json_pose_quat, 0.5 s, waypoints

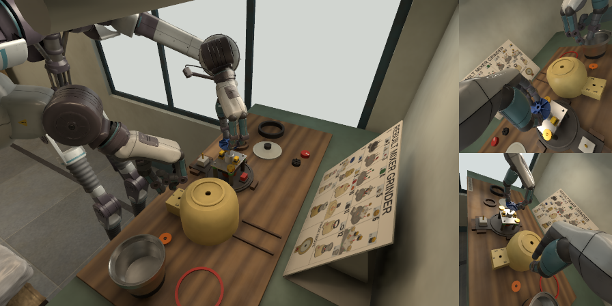R 677 -216 196, -1 0 -100, 70 72 -1, 0, tips 21 45 153, 24 72 155, 9 54 93. L 700 48 176, 0 -3 -100, -86 51 -2, 31, tips 21 -31 153, 34 -84 155, 8 -81 153. Base. Camera 1026 -508 629, -40 67 -62, 87 50 -2
{"right": {"position": [0.677, -0.216, 0.196], "rotation": [0.002, -0.376, -0.926, 0.002], "gripper": 0.000, "thumb": [0.021, 0.045, 0.153], "index": [0.024, 0.072, 0.155], "middle": [0.009, 0.054, 0.093]}, "left": {"position": [0.700, 0.048, 0.176], "rotation": [0.007, 0.496, -0.868, 0.014], "gripper": 0.031, "thumb": [0.021, -0.031, 0.153], "index": [0.034, -0.084, 0.155], "middle": [0.008, -0.081, 0.153]}, "base": [0.000, 0.000, 0.000]}

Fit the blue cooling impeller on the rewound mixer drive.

{"right": {"middle": [0.009, 0.055, 0.093]}, "left": {"position": [0.700, 0.049, 0.143], "gripper": 0.016, "thumb": [0.022, -0.036, 0.152], "index": [0.033, -0.079, 0.154], "middle": [0.008, -0.080, 0.152]}}
